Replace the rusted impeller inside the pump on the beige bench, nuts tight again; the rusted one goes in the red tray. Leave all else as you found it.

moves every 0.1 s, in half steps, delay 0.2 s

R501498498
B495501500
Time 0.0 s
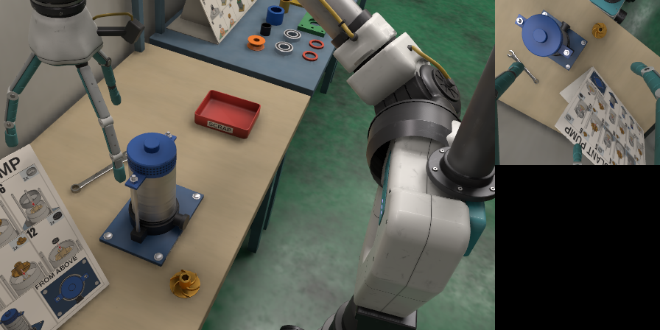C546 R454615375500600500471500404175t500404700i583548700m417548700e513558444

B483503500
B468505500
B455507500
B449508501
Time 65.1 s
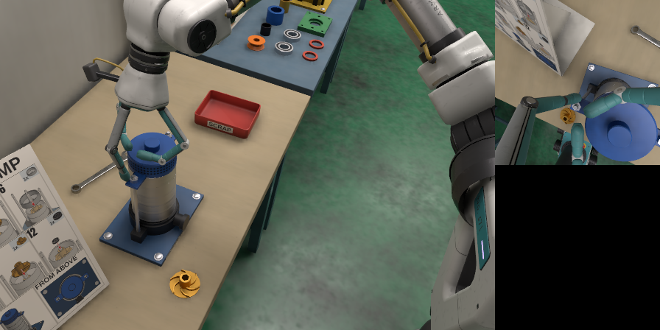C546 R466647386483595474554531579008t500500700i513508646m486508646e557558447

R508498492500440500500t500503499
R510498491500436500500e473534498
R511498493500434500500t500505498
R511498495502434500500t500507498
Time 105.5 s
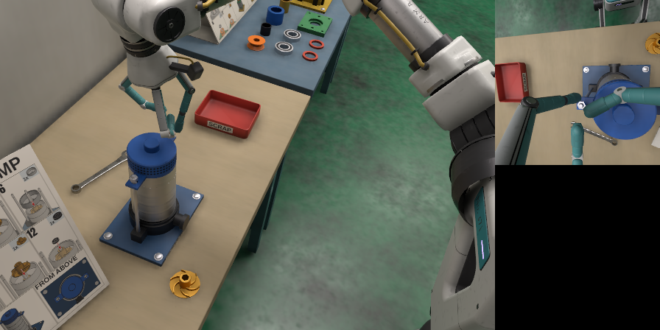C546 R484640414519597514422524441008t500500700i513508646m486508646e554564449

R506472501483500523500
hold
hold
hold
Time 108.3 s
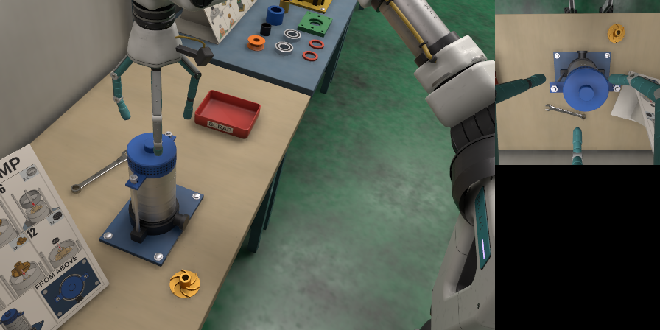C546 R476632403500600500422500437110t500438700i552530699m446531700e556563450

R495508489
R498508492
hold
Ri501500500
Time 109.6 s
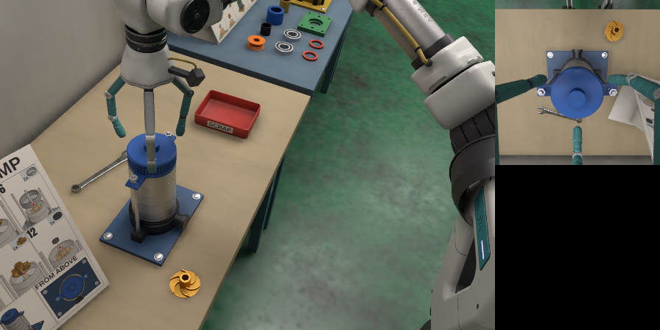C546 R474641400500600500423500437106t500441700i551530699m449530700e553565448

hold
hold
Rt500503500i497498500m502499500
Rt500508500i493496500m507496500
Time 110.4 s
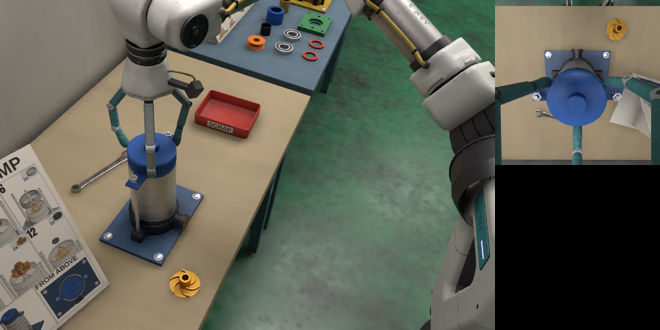C546 R474645400500600500423500437087t500450700i543525699m456525700e552568449

Rt500514498i483490497m517490497
Rt500517497i479487496m521488496
hold
Rt500516498i480488497
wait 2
R501490496
R501482496
R501474498
R501470498
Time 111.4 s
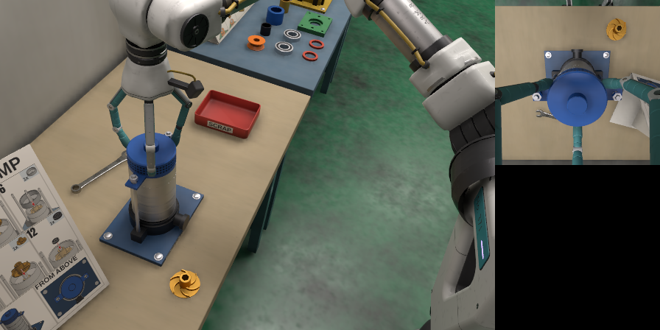C546 R474645400500600500422500437083t500452699i541524699m459524699e552568449

R501468498
R501462496
R501456496
R501456498
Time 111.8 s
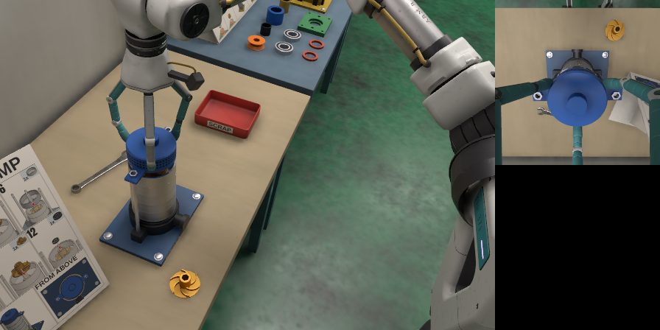C546 R474640400500600500422500437083t500452699i541524699m459524699e552566448

R503468497
hold
hold
R501494498
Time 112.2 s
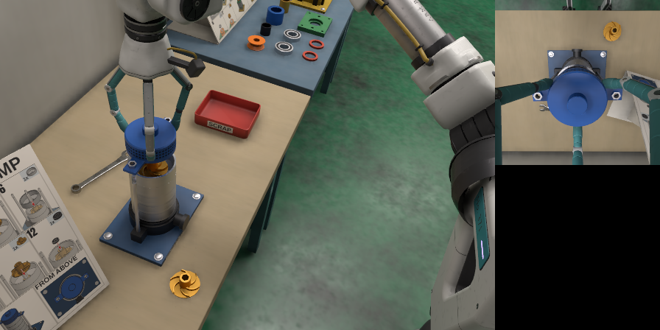C546 R474635400500600500423500437083t500452699i541524699m459524699e553565448

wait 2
R502488510e509494504
R505484528
R508482560
R511488588
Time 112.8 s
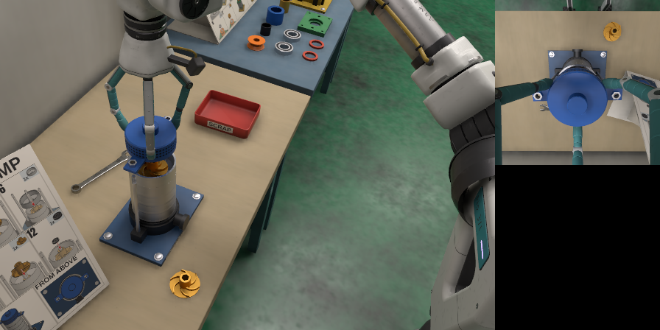C546 R474635401500600500423500437083t500452699i541524699m459524699e554564448

R512494610
R514496622e546522545
R516496628e547520542
R515500626e544518537
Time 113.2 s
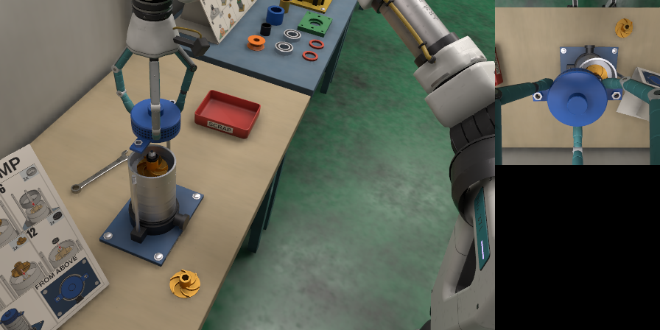C546 R475633413500600500423500437083t500452699i541524699m459524699e558565453

R513518616
R511544600
R508576578i480487497m519487497
R507600556
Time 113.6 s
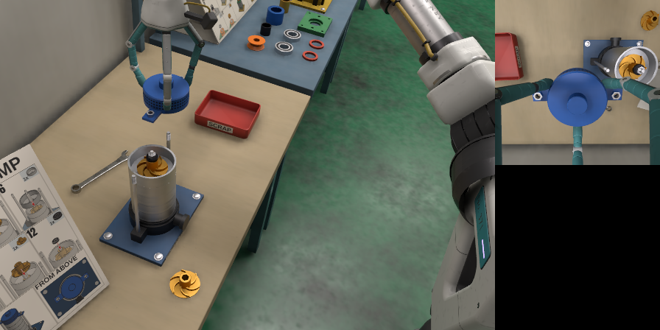C546 R477634434500600499423500437083t500452699i541524699m459524699e566569459

R506614542e511550522
R506620535
R506622535
R508622535
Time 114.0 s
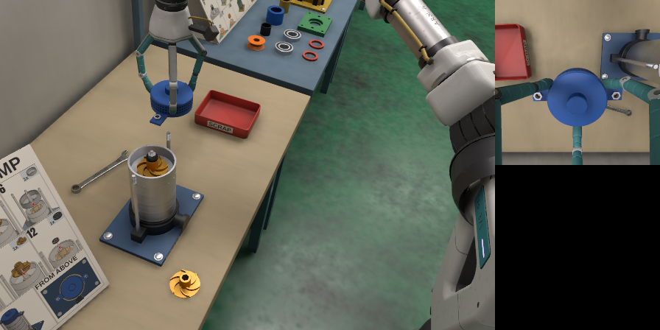C546 R478649446500600500423500437083t500452699i541524699m458524699e569577464

R506616534e501552512
R505604530e500544508
R505582519
R503558512
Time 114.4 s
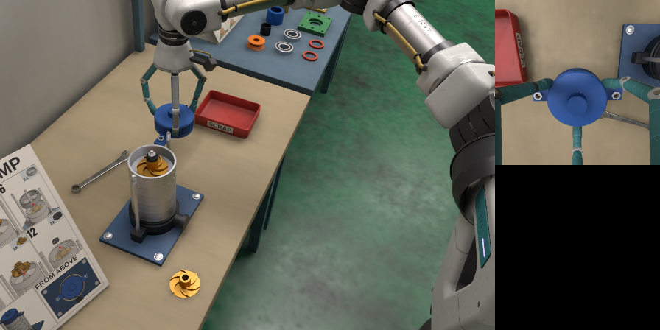C546 R479670452501600500423500437083t500452699i541524699m458524699e569585467

R503544503
R502534501
R502532500
R501528498
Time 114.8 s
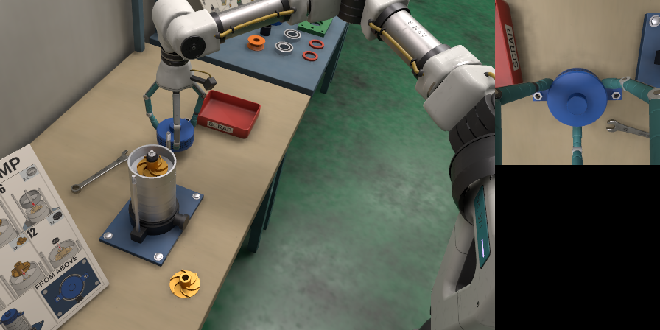C546 R479683455500600500423500437083t500452699i541524699m458524699e569590467

R501518498
hold
hold
Rm520489497
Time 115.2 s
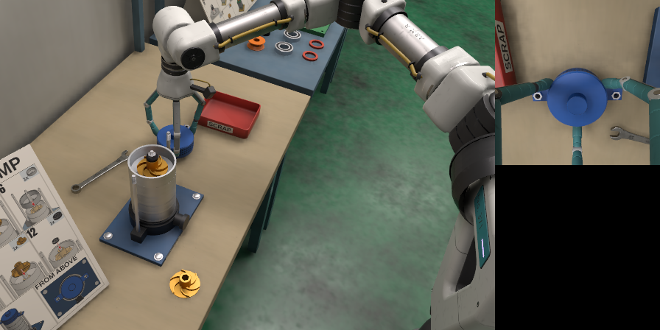C546 R479688455500600500423500437083t500452699i541524699m458524699e568593467

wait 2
R501498498t500508500i490494499m510494499
Rt500499500i500500501m500499500
Ri501500500m499500500
Rt500499500i501501500m498500500
Rt500498500i501501500m498501500
Rt500497500i502501500m498501500
Rt500492500i507504500m494504500
Rt500494500
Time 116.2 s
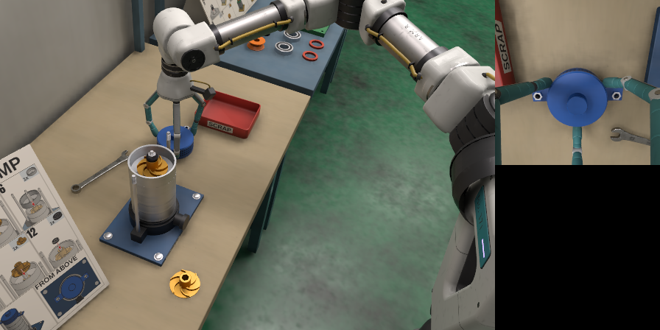C546 R479689455500600500423500437088t500449699i543525700m456525699e568593467

hold
hold
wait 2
R501472498t500498500i502501500m498501500
R501448496500502500500
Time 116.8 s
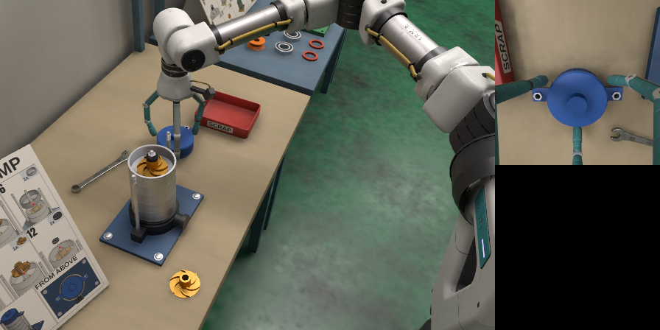C546 R479689455500600500423500437102t500443699i550529699m451529699e568593467

R496424493500510500500e499472496
R489420488502522500500t500504500i497498500m503498500e491464490
R473438480501548498500t500510500i492495500m508495500e466470477
R456464471503574495500t500513500i490494500m511494500e442482464
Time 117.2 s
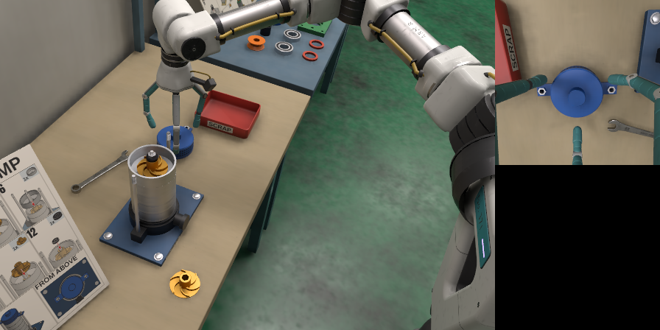C546 R479681455500600500421500439105t500441699i551530699m449529699e569591467

R442484462502598491500t500513499i489494500m511494500e420490449
R433494458502612491500t500512487i489494492m511494490e410494439
R430496455502618491500t500512477i490494482m510494480
R428496455500622492500t500512472i490494472m510494470
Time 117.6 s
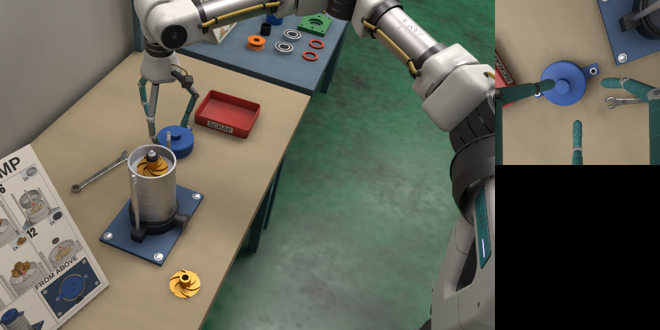C546 R472675451503600500403503477077t500457698i540523699m461523699e562586462

R428496455498622492500t500511481i491495476m509495478
R428498457496624493500t500511491i491495486m509495488e423516428
R432500456497624495500t500509498i491495495m509495497e430514430
R434502456495624495500t500505500i495497500m505497500e437516433
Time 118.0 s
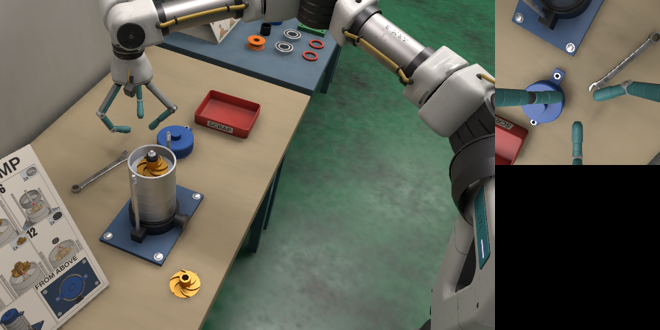C546 R458675442508600495415510552040t500475668i524514668m477513668e544587448

R437508451493622497500t500504500i496497500m504498500e447518443
R439516449493622497500t500501499i499499499m501499499
R443526444492622500500t500505497i495497497m505497497
R447532441492622500500t500501500i499500500m501499500
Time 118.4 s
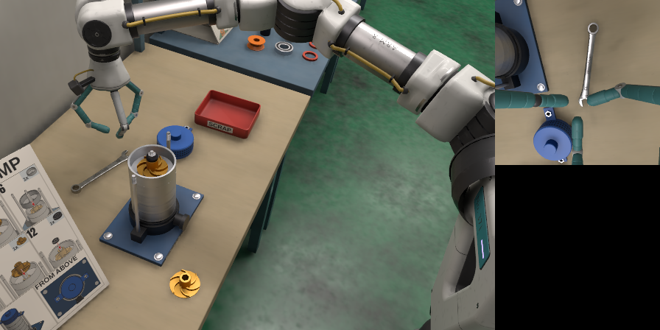C546 R448676436506599487461514591027t500481667i518510668m483510668e537588440

R453536439492618502500t500503499i496498499m504498499e485508481
R458536442493610504500t500499502i500500502m499501502
R466528451495590503500t500499501i500500501
R475520463495568503500
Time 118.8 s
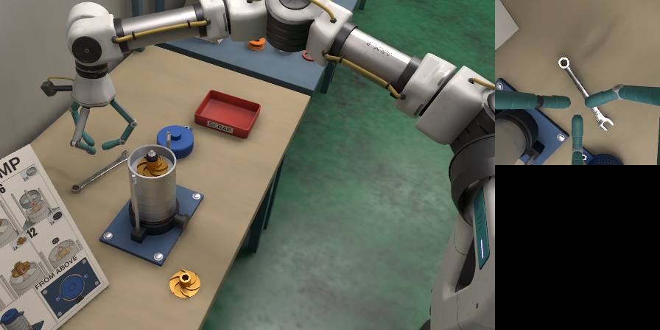C546 R437683425494598483535518592020t500484666i514508666m486508666e532590435

R485510479497542503500
hold
hold
hold
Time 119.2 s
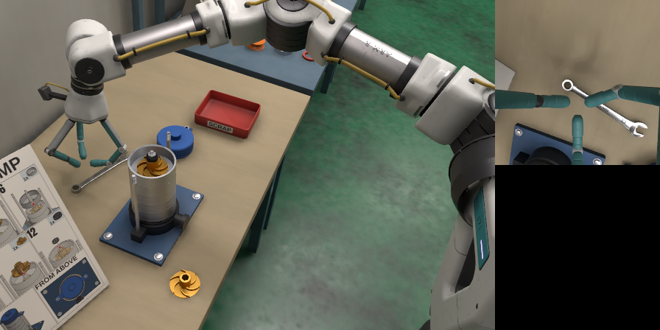C546 R434686420488598483560521577023t500482667i515509667m485509667e532589434

hold
hold
R498516490500498500500
R492534483
R488550476500496500500
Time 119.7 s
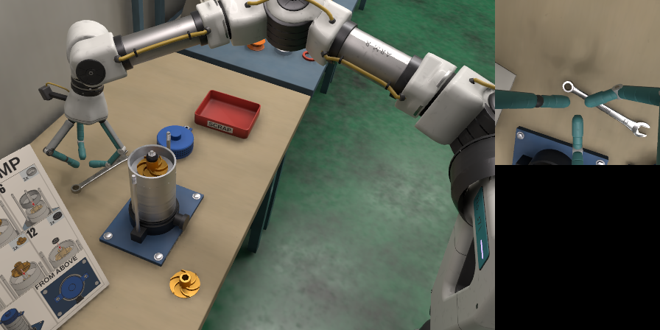C546 R433686420487598483561521576023t500482667i515509667m485509667e532589434

R488556474
R491548480500496502500e477538471
R494540485e484530475
R498532492e488526482
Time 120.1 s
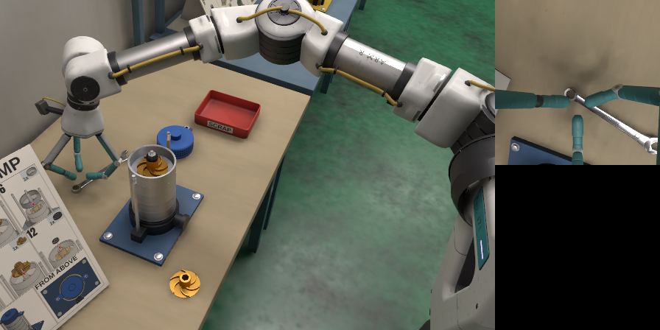C546 R431694417488598483560521577023t500482667i515509667m485509668e530595431

R501528496e491528488
R501518498
hold
hold
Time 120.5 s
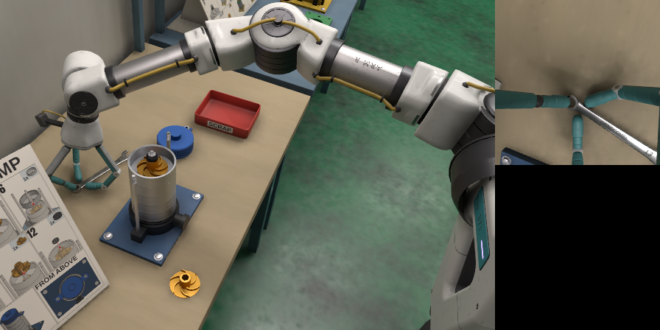C546 R430700416487598483559521578022t500483667i515509667m485509668e528598429

Rt500501501i498499500m502498500
Rt500503501i496498500m504497500
hold
R504504499501500498500t500503501i496498500m505498500
Rt500504501i497498500m501500500
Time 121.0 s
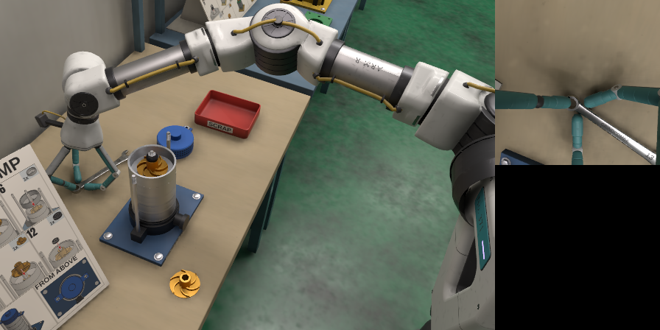C546 R430700416487598483559522578017t500484666i513507667m487507667e528599429

Rt500501499i497498498m504499498
Rt500507495i490495494m510495494
Rt500509493i487493491m514493491
R503496497t500503498i493497496m508497496
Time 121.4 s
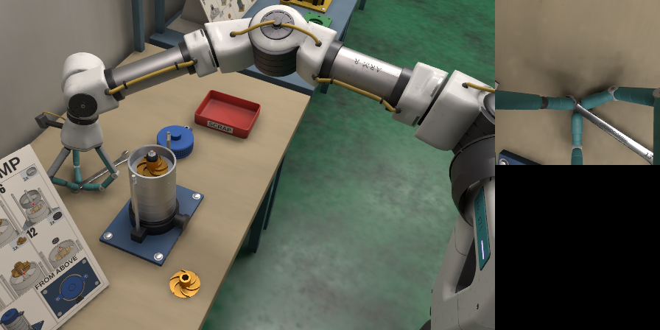C546 R430700416488598483559521578012t500489667i511506667m488506667e527599428

R503482497t500497502i496500498m504500498
R503466497i496500499
R501454498t500498502
R501454498
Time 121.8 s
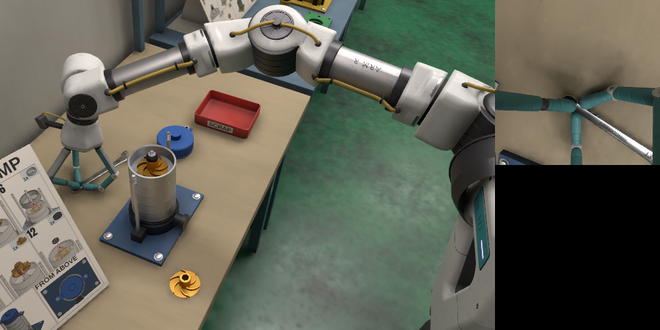C546 R431700416488598483559521578009t500491664i510504666m489504666e527599428

R501466498
hold
hold
hold
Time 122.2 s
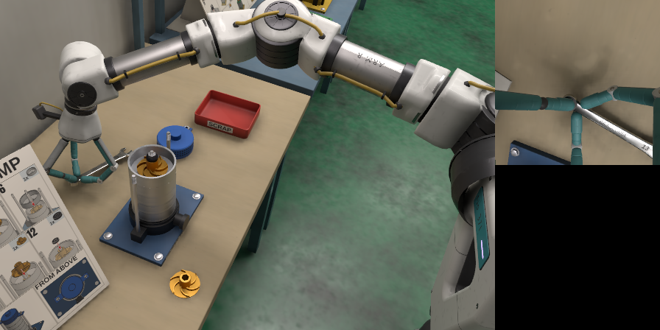C546 R430694416488598483559521578011t500489665i511505667m489505667e528595429

hold
Ri496499497
hold
R504496499
hold
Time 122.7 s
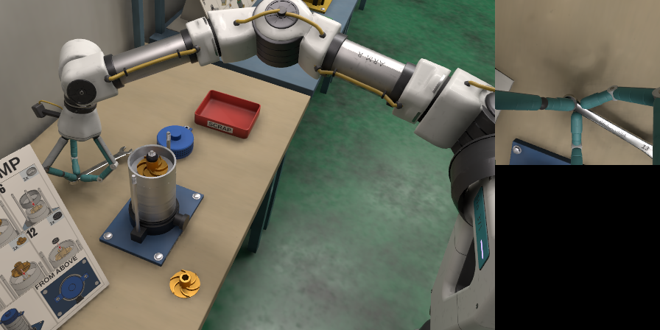C546 R430693416488598483559521578011t500489665i511505667m489505667e528595429

hold
R503496497
Rm505500498
hold
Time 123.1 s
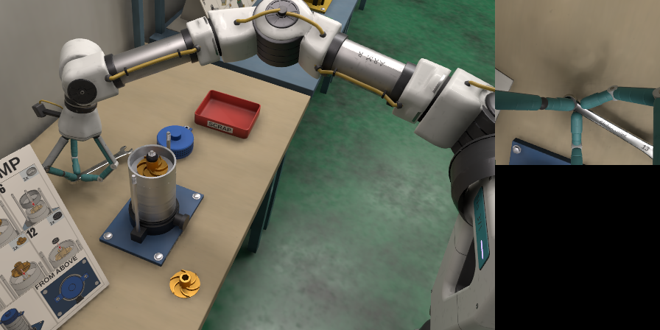C546 R431693416488598483559521578011t500489665i511505667m489505667e529595430

hold
R503470497
R503442497
R501402498e508456500
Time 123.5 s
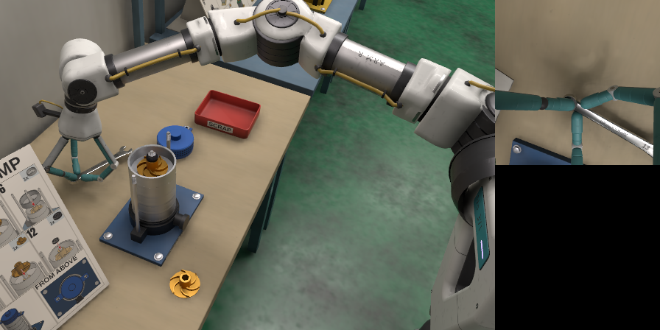C546 R431693416488598483559521578011t500489665i511505667m489505667e529595430

R503374497e507442496
R501352498502498500500e508434490
R503344497e507434484
R503340497e503440479
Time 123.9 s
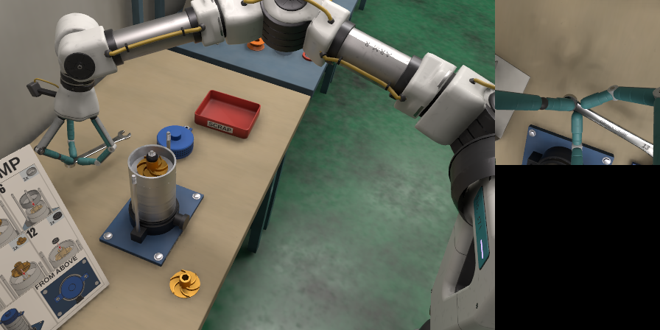C546 R430677416487598483559521578011t500489665i511505667m489505667e530588431

R507344494500496498500e505444478
R523364486500486498500e511450487
R543392475501472498500e521452503
R575424462503454497500i495499497e542454531
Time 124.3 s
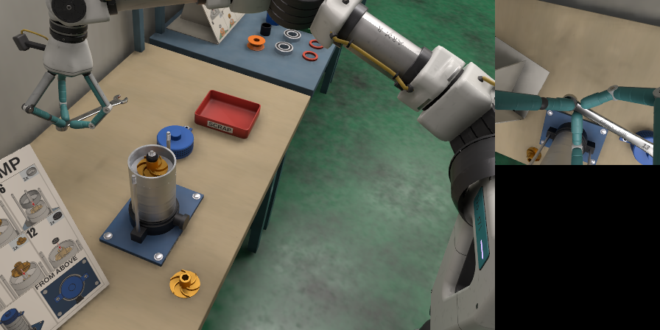C546 R431652416488598483557521579011t500489665i511505667m489505667e532576429

R601446447503438497500t500499501e554456547
R623460436505426497500e562460555
R633466429505418497500m505499497e564464553
R637466427506416499500e561470549
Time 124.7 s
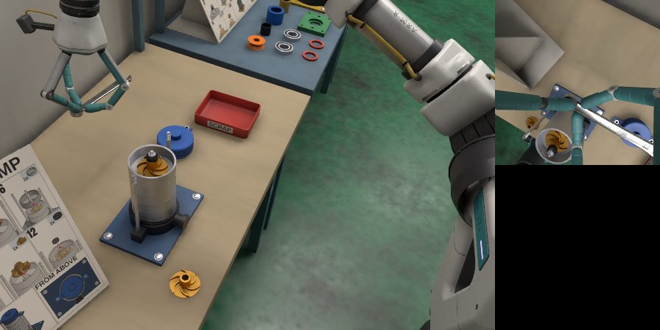C546 R443640410493598482535519592011t500489666i511505667m489505667e539567433

R639466426504414499500e558474544
R639468426504414499500e554478539
R641468426506414499500e549480532
R641468426506414499500e545482526
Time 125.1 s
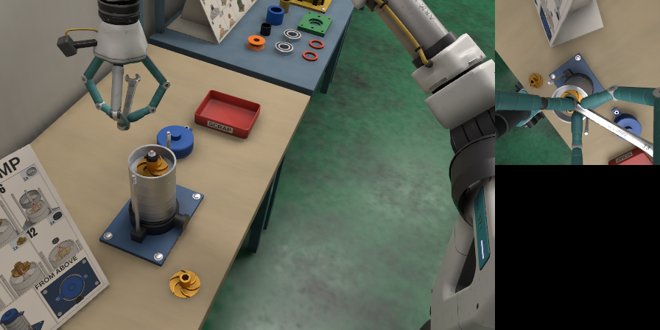C546 R466635399501599484488516598011t500489666i511505667m489505667e550560442

R638468424506416499500e542480521
R629470430504422499500
R617474437504430499500
R593478449502444500500
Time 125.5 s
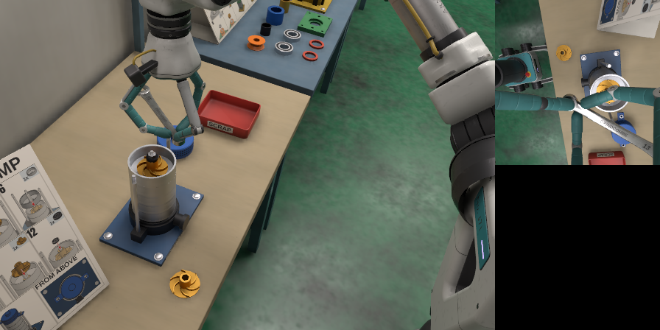C546 R489630387507599490444512582011t500489666i511505667m489505667e559556447

R567484462502458500500
R540490476500476500500t500500501i493499497m506498497
R522494489500488500500t500501500i492499496m506498496
Rm507497496
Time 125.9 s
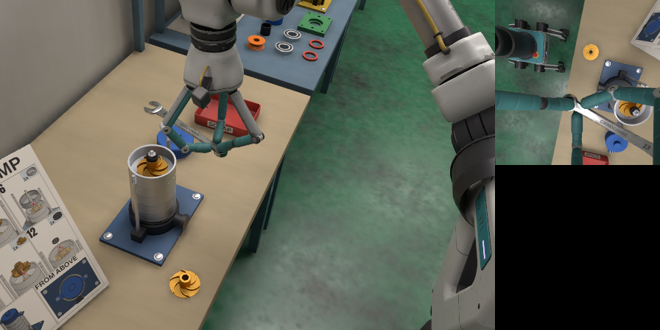C546 R505627379509599494420511559011t500489666i511505667m489505667e563554449

Rt500499501i494500497m505499498
Rm505499497
hold
hold
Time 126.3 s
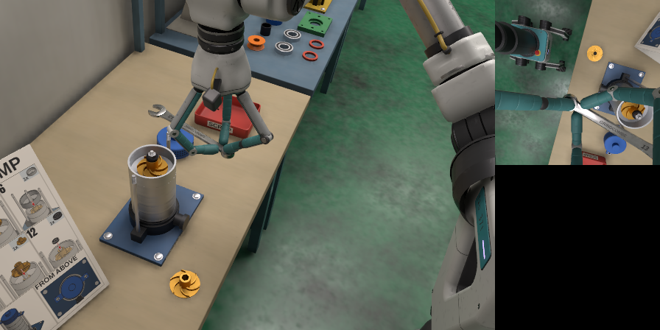C546 R506626379509599494419511558010t500489666i510505667m489505667e563554449

hold
R499498496
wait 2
R501498496
hold
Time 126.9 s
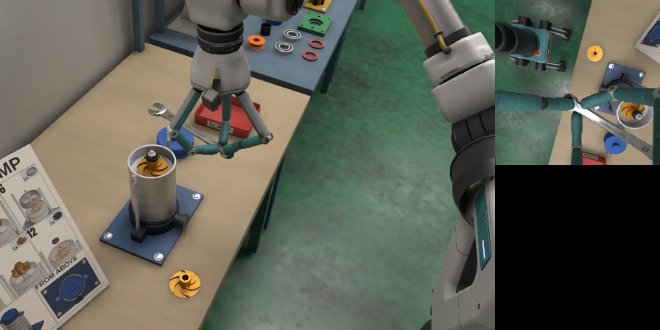C546 R505626379509599494419511558010t500489666i510505667m489505667e563554449

hold
R507522494
R513548493e500514510
R518576490500502500500
R520590487
R516590490
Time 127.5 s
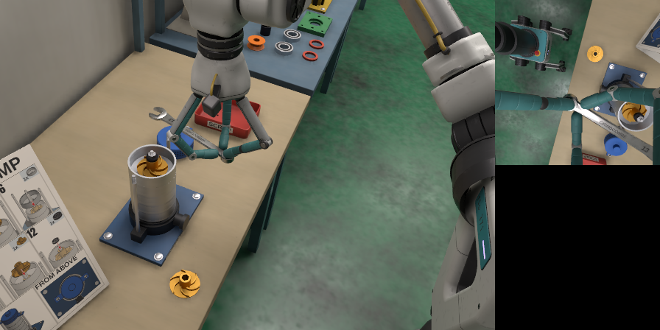C546 R506630379509599494419511558010t500489666i510505667m489505667e562555449

R511580493
R503568497
R500554498e491522506
R500536498
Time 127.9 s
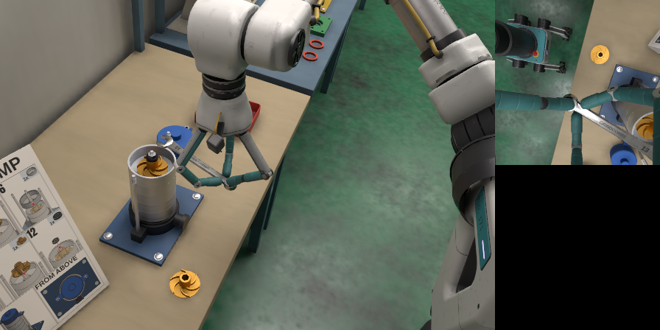C546 R508644377509599494420511559010t500489666i510505667m489505667e560560451

hold
R501504496500500502500
hold
hold
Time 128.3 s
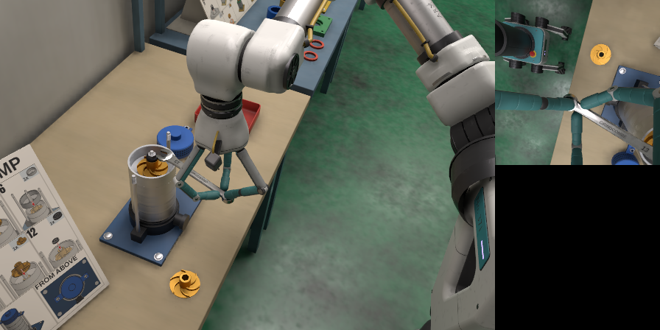C546 R508652377509599494420511559010t500489666i510505667m489505667e559562451

R501498498
R501500498
R500502498500498498500
R494502501
R486502503
